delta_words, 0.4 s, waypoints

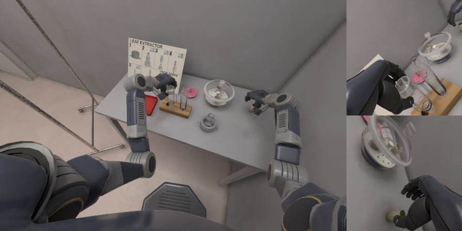R 466 605 493, 24 94 23, -40 -12 91, 51, tips 15 13 125, 21 80 126, 4 80 126, -12 80 122, -27 82 109. L -16 500 500, 22 94 25, -62 34 -70, 36, tips 15 -20 124, 21 -72 125, 4 -69 125, -12 -66 122, -27 -68 109. Base. Camera 705, 0 83 56, 100 0 0

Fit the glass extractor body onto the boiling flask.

R right 43 down 7 away 18 cw 2 tipright 1 close 1t500500500i500500500m500500500r500500500l500501499 L right 65 up 31 near 61 tipnear 1 tipleft 1 close 15t502474493i499516496m501508498r500502500l500502500 B500500500
